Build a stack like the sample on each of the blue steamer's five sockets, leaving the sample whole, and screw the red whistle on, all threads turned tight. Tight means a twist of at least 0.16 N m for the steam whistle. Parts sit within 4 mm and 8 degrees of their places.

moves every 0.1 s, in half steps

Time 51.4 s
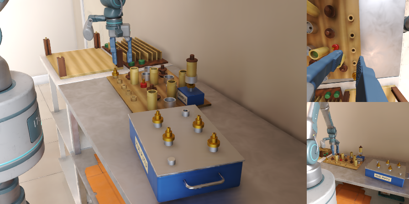C525 R461613585501600499400501492042e413478540

R455514624502442501500
R459514615504448502500
R466516599504458502500
R476520566502476501500
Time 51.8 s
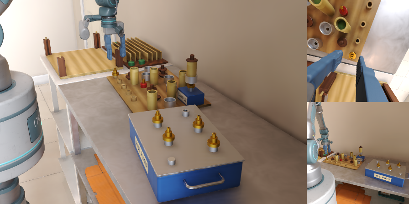C525 R453617609500600499409500458042e411485554

R487522536
R494514513
R499502502503500499500
hold
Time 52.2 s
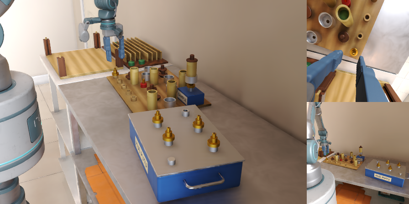C525 R452620612500600500410500457042e411488557

hold
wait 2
R499498497
R500498496
hold
